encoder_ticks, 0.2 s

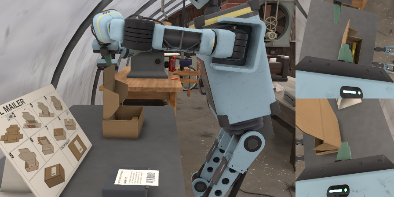R joints 102 37 -89 72 123 -66 -63, 586 -141 223, 0 65 -76, 100 -1 -1, 0. L joints 113 24 -85 83 112 -67 -35, 532 -4 327, 1 -57 -82, -100 2 -3, 0. Torso joints 478. Base. Camera 256 1182 446, 8 -97 -24, -100 -8 0
3212,2469,1032,2868,3446,1299,1333,0,3329,2322,1076,2992,3325,1281,1652,0,478,0,0,2048

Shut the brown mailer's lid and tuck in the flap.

3213,2451,1033,2849,3445,1298,1333,0,3343,2371,1033,3130,3232,1375,1718,0,478,0,0,2048
